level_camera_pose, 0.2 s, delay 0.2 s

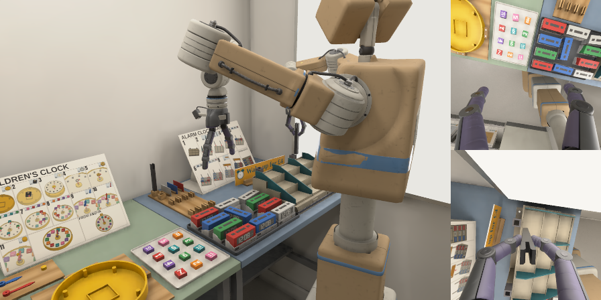R 333 390 1559, 14 98 15, 76 -1 -65, 10, tips 0 -13 145, 0 14 146. L -28 297 927, 0 100 0, 52 0 85, 126, tips 0 75 146, 0 -74 147. Base. Camera 636, -1 29 96, 100 3 0
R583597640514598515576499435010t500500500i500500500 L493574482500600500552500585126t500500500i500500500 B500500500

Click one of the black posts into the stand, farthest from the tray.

R583597642515598514574498433000t500519490i500470484
